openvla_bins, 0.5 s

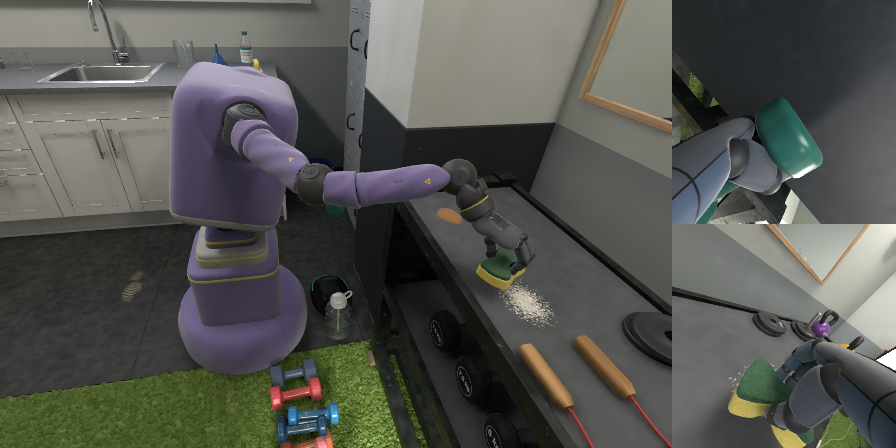R 344 77 730, 17 84 52, 67 29 -68, 29, tips 17 18 106, 26 62 107, 7 62 107. L 54 -151 1430, 61 -52 -60, -73 -67 -16, 0, tips 17 -40 103, 26 -43 105, 7 -43 105. Camera 1380, 2 -83 -56

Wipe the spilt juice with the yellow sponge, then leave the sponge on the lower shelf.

134 53 183 129 116 122 53 127 126 128 128 129 128 128 129 128 128 128 128 128 128 128 0 128 128 128 128 128 128 128 128 128
